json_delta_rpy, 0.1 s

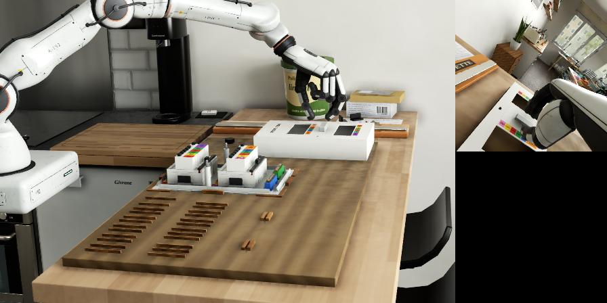R 786 432 121, 6 -1 -100, 100 -3 6, 29, tips 21 40 177, 33 91 178, 8 90 178, -14 58 93, -30 55 85. Base. Camera 1034 -1577 544, -24 94 -25, 97 24 -4

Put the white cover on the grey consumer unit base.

{"arm": {"grip": 0.13, "thumb": {"thumb_x": 0.0, "thumb_y": -1.2, "thumb_z": 0.4}, "index": {"index_x": 0.5, "index_y": 1.0, "index_z": 0.4}, "little": {"little_x": 0.2, "little_y": -0.5, "little_z": -1.1}}}
